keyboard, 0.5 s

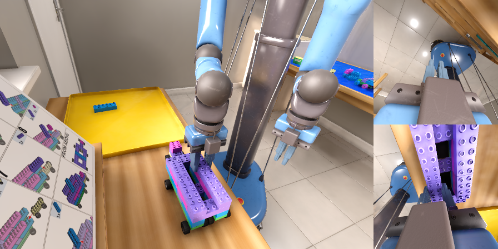R 67 386 371, 0 100 0, -92 0 -39, 31. L 305 378 404, 0 100 0, -73 0 69, 12. Base. Camera 472, 4 57 82, 100 -7 0

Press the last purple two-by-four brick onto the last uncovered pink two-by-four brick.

R> a1 r11 s4 k1 z15
